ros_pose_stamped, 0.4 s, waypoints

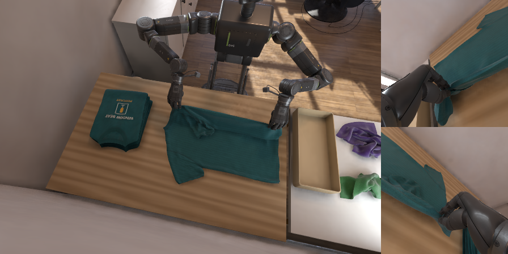R 511 -271 108, 14 0 -99, 99 3 14, 0, tips 16 36 125, 22 52 126, 4 51 126, -13 48 122, -28 49 110. L 531 239 106, 14 0 -99, -99 3 -14, 0, tips 15 -36 125, 21 -52 126, 5 -51 125, -12 -47 122, -27 -49 109. Base. Camera 1037 -83 1070, -39 -9 -92, -21 98 -1
right_pose: {position: {x: 0.5108, y: -0.2715, z: 0.1085}, orientation: {x: 0.693, y: 0.717, z: 0.050, w: 0.048}}
right_gripper: {position: 0.0004}
right_thumb: {thumb_x: 0.0157, thumb_y: 0.0361, thumb_z: 0.1252}
right_index: {index_x: 0.0223, index_y: 0.0520, index_z: 0.1262}
right_middle: {middle_x: 0.0044, middle_y: 0.0511, middle_z: 0.1257}
right_ring: {ring_x: -0.0132, ring_y: 0.0484, ring_z: 0.1221}
right_little: {little_x: -0.0279, little_y: 0.0494, little_z: 0.1095}
left_pose: {position: {x: 0.5307, y: 0.2395, z: 0.1064}, orientation: {x: -0.694, y: 0.716, z: -0.049, w: 0.050}}
left_gripper: {position: 0.0000}
left_thumb: {thumb_x: 0.0154, thumb_y: -0.0365, thumb_z: 0.1250}
left_index: {index_x: 0.0208, index_y: -0.0522, index_z: 0.1262}
left_middle: {middle_x: 0.0050, middle_y: -0.0508, middle_z: 0.1252}
left_ring: {ring_x: -0.0124, ring_y: -0.0473, ring_z: 0.1218}
left_little: {little_x: -0.0272, little_y: -0.0491, little_z: 0.1091}
base: {forward: 0.0000, left: 0.0000, turn_left: 0.000}

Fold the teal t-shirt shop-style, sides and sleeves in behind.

right_pose: {position: {x: 0.5244, y: -0.2716, z: 0.1203}, orientation: {x: 0.693, y: 0.717, z: 0.051, w: 0.051}}
right_gripper: {position: 0.0000}
right_thumb: {thumb_x: 0.0204, thumb_y: 0.0756, thumb_z: 0.1045}
right_index: {index_x: 0.0182, index_y: 0.0289, index_z: 0.1149}
right_middle: {middle_x: 0.0049, middle_y: 0.0407, middle_z: 0.1202}
right_ring: {ring_x: -0.0127, ring_y: 0.0466, ring_z: 0.1214}
right_little: {little_x: -0.0278, little_y: 0.0494, little_z: 0.1095}
left_pose: {position: {x: 0.5431, y: 0.2397, z: 0.1184}, orientation: {x: -0.694, y: 0.716, z: -0.053, w: 0.052}}
left_thumb: {thumb_x: 0.0199, thumb_y: -0.0747, thumb_z: 0.1052}
left_index: {index_x: 0.0189, index_y: -0.0286, index_z: 0.1147}
left_middle: {middle_x: 0.0051, middle_y: -0.0421, middle_z: 0.1207}
left_ring: {ring_x: -0.0122, ring_y: -0.0467, ring_z: 0.1212}
left_little: {little_x: -0.0273, little_y: -0.0498, little_z: 0.1091}
base: {forward: 0.0001, left: 0.0000, turn_left: 0.000}
